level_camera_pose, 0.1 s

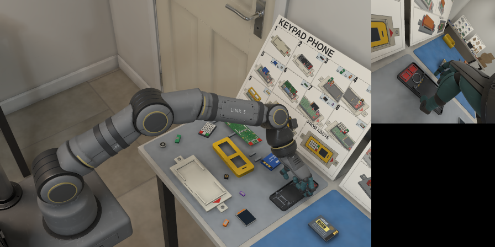R 266 967 708, 0 100 0, 59 0 -80, 40, tips 13 3 97, 12 75 98, 5 37 63. Base. Camera 1843, -2 71 70, 100 3 0
R567742427500600500559500420040t500500500i500500500m500500500 B500500500

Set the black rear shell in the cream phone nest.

Rt499500500
